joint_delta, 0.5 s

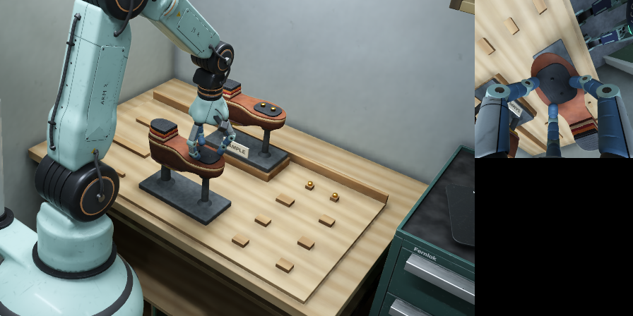R joints 2 3 122 1 47 -122, 352 -13 196, -2 0 -100, -50 87 1, 54, tips 0 -34 146, 32 18 146, -31 16 146. Torso joints 256. Base. Camera -554 -706 962, 69 45 -57, 59 -80 7

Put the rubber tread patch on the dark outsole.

R500500500500500500510t500494500i503502500m496504500
